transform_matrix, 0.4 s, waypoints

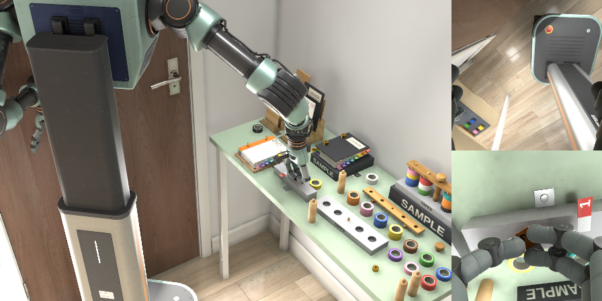R 217 -553 50, 9 -6 -99, 80 60 3, 0, tips 0 -10 129, 12 8 131, -12 4 129. L 139 242 139, -1 1 -100, -2 -100 -1, 126, tips 0 75 145, 12 -74 147, -12 -74 147. Base. Camera -1242 -590 1206, 80 15 -58, 17 -98 -2
right matrix: -0.590 0.803 0.087 0.217 0.801 0.596 -0.061 -0.553 -0.101 0.034 -0.994 0.050; gripper: 0.000; thumb: 0.000 -0.010 0.129; index: 0.012 0.008 0.131; middle: -0.012 0.004 0.129
left matrix: 1.000 -0.021 -0.006 0.139 -0.021 -1.000 0.011 0.242 -0.006 -0.011 -1.000 0.139; gripper: 0.126; thumb: 0.000 0.075 0.145; index: 0.012 -0.074 0.147; middle: -0.012 -0.074 0.147
base: 0.000 0.000 0.000

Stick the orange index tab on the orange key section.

right matrix: -0.888 0.448 0.104 0.282 0.449 0.894 -0.015 -0.529 -0.100 0.034 -0.994 0.056; thumb: 0.000 -0.007 0.127; index: 0.012 0.004 0.129; middle: -0.012 0.005 0.129
left matrix: 1.000 -0.021 -0.006 0.139 -0.021 -1.000 0.010 0.241 -0.007 -0.010 -1.000 0.139
